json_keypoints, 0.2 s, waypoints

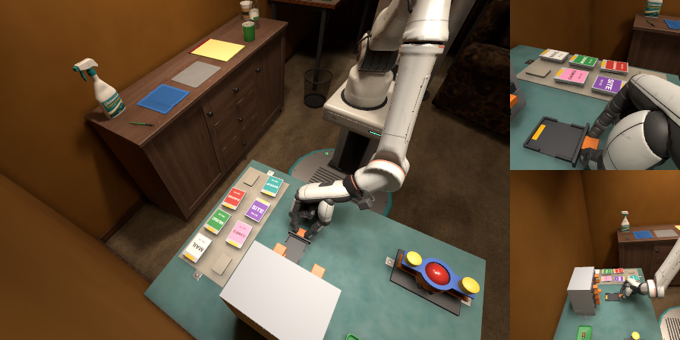R 629 80 17, 50 5 -86, 10 -100 0, 6, tips 21 48 176, 22 86 178, 9 64 89, -15 61 79, -31 60 72. Base. Camera 939 200 719, -46 -43 -78, -61 79 -7
{"arm": {"points": [568.3, 74.0, 120.9, 627.5, 92.4, 17.3, 629.9, 66.9, 17.3], "thumb": [21.3, 48.0, 176.1], "index": [22.1, 85.7, 178.0], "middle": [9.4, 64.2, 89.1], "ring": [-14.6, 61.0, 79.4], "little": [-31.1, 59.6, 72.1]}, "base": [0.0, 0.0, 0.000]}

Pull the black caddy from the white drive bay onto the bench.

{"arm": {"points": [568.4, 74.0, 121.2, 627.7, 89.6, 17.6, 629.6, 69.7, 17.6], "thumb": [21.8, 53.9, 174.1], "index": [23.2, 79.6, 176.0], "middle": [9.3, 63.8, 89.3], "ring": [-14.6, 60.8, 79.4], "little": [-30.4, 59.5, 72.0]}}
